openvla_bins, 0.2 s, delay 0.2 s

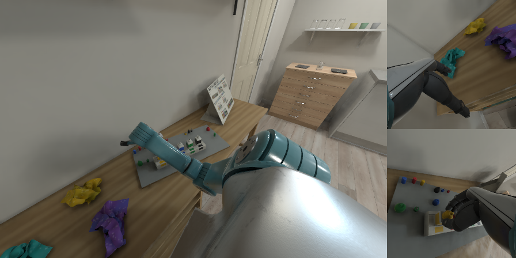R -175 108 646, 0 79 62, 12 -61 78, 21, tips 15 29 124, 25 64 125, 7 65 125. L -352 415 209, 5 81 59, 86 26 -43, 96, tips 15 12 123, 21 -106 124, 4 -106 125. Base. Head -60 38. Camera 1369, 0 -79 -61

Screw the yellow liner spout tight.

128 128 128 126 63 76 77 128 127 128 128 130 128 128 129 128 128 128 128 128 128 128 255 128 128 128 128 128 128 128 128 128 128 128 128 128 128
